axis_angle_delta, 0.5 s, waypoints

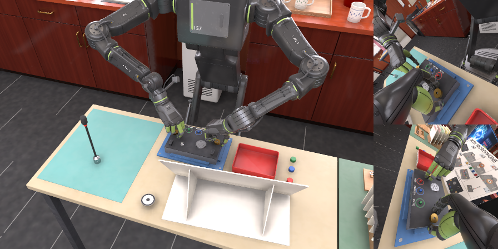R 428 -40 862, -1 0 -100, 51 86 -1, 32, tips 15 23 124, 23 70 126, 7 70 125, -10 40 66, -21 39 59. L 430 137 862, 0 0 -100, 35 94 0, 31, tips 15 -24 124, 23 -69 125, 6 -70 125, -10 -40 66, -22 -39 59. Base. Camera 1281 319 1789, -68 -24 -69, -32 95 -2

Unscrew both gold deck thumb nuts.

right position: 0.1 -0.1 0.0; rotation: -0.01 -0.01 -1.00 54.3; gripper: 3.2; thumb: 0.0 0.0 0.0; middle: 0.0 0.0 0.0; ring: 0.0 0.0 0.0; little: 0.1 0.0 -0.1
left position: 0.0 -0.1 0.0; rotation: 0.01 0.00 -1.00 53.7; thumb: 0.0 0.0 0.0; index: 0.0 0.0 0.0; middle: 0.0 0.0 0.0; ring: 0.0 0.0 -0.1; little: 0.1 0.0 -0.1
base: 0.0 0.0 0.0
